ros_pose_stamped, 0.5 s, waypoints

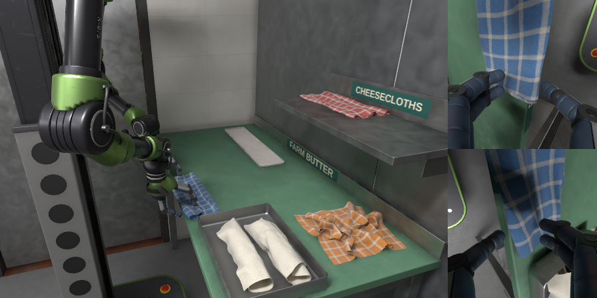R 234 -90 826, 60 0 -80, 80 0 60, 45, tips 0 -31 146, 12 30 147, -12 30 147. L 226 137 825, 60 0 -80, -80 0 -60, 46, tips 0 32 146, 12 -31 147, -12 -31 147. Base. Camera 96 -946 1393, 28 88 -39, 95 -31 -1
right_pose: {position: {x: 0.2342, y: -0.0899, z: 0.8264}, orientation: {x: 0.671, y: 0.671, z: 0.222, w: 0.224}}
right_gripper: {position: 0.0447}
right_thumb: {thumb_x: 0.0000, thumb_y: -0.0315, thumb_z: 0.1455}
right_index: {index_x: 0.0115, index_y: 0.0301, index_z: 0.1470}
right_middle: {middle_x: -0.0115, middle_y: 0.0304, middle_z: 0.1470}
left_pose: {position: {x: 0.2256, y: 0.1367, z: 0.8255}, orientation: {x: -0.672, y: 0.671, z: -0.221, w: 0.223}}
left_gripper: {position: 0.0462}
left_thumb: {thumb_x: 0.0000, thumb_y: 0.0323, thumb_z: 0.1456}
left_index: {index_x: 0.0115, index_y: -0.0310, index_z: 0.1466}
left_middle: {middle_x: -0.0115, middle_y: -0.0310, middle_z: 0.1469}
base: {forward: 0.0000, left: 0.0000, turn_left: 0.000}

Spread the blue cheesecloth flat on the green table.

right_pose: {position: {x: 0.2355, y: -0.0898, z: 0.7943}, orientation: {x: 0.669, y: 0.670, z: 0.228, w: 0.228}}
right_gripper: {position: 0.0469}
right_thumb: {thumb_x: 0.0000, thumb_y: -0.0328, thumb_z: 0.1454}
right_index: {index_x: 0.0115, index_y: 0.0314, index_z: 0.1470}
right_middle: {middle_x: -0.0115, middle_y: 0.0317, middle_z: 0.1469}
left_pose: {position: {x: 0.2258, y: 0.1361, z: 0.7946}, orientation: {x: -0.670, y: 0.669, z: -0.228, w: 0.227}}
left_gripper: {position: 0.0470}
left_thumb: {thumb_x: 0.0000, thumb_y: 0.0328, thumb_z: 0.1457}
left_index: {index_x: 0.0115, index_y: -0.0315, index_z: 0.1466}
left_middle: {middle_x: -0.0115, middle_y: -0.0315, middle_z: 0.1469}
base: {forward: -0.0001, left: 0.0002, turn_left: 0.000}
